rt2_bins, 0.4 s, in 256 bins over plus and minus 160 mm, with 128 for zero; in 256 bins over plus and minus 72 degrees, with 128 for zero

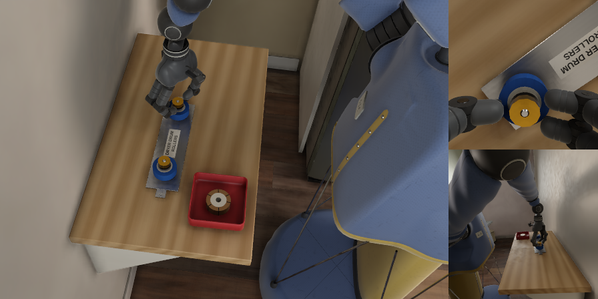R 606 -67 50, 0 0 -100, 63 77 0, 37, tips 0 -31 159, 15 30 160, -15 29 160. Base. Camera 436 723 968, 3 -59 -81, -99 -13 6

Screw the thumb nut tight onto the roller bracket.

0 128 128 151 128 127 128 169 128 122 132 128 136 134 128 137 134 128 128 128
